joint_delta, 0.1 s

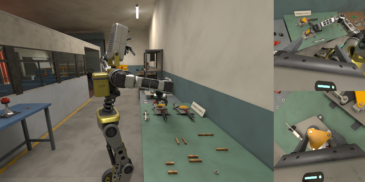R joints 79 18 -98 93 -123 58 48, 496 37 82, 38 29 -88, 60 -80 0, 78. L joints 17 113 43 105 -27 89 -1, 257 236 572, 37 -61 -70, -77 -62 14, 110. Torso joints 467. Base. Camera -139 -1044 495, 32 92 -22, 94 -33 -2

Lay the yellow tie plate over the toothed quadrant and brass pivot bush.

R498501499500498499501490 B500500500
